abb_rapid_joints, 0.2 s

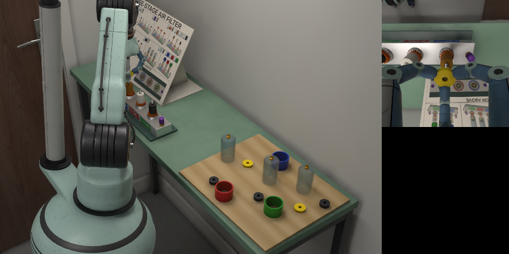R joints -58 37 81 -8 59 2, 301 488 981, 0 -2 -100, 50 86 -1, 27, tips 0 -23 132, 19 10 132, -18 9 132. Torso joints 283. Base. Camera -465 -1045 1991, 45 67 -59, 83 -56 -1
MoveAbsJ [-57.8,37.5,80.5,-7.7,59.1,1.9], vmax, fine, tool0;
g_MoveTo 26.9;
Set_thumb [0.0,-22.7,131.9];
Set_index [18.7,9.8,131.9];
Set_middle [-18.3,9.5,132.0];
Set_torso [282.5];
Set_base [0.0,0.0,0.0];

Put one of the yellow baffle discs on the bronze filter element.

MoveAbsJ [-57.9,37.6,80.3,-7.6,58.9,1.9], vmax, fine, tool0;
g_MoveTo 12.1;
Set_thumb [0.0,-19.7,130.5];
Set_index [12.0,7.2,128.5];
Set_middle [-12.0,6.1,128.2];
Set_base [-0.1,0.1,0.0];
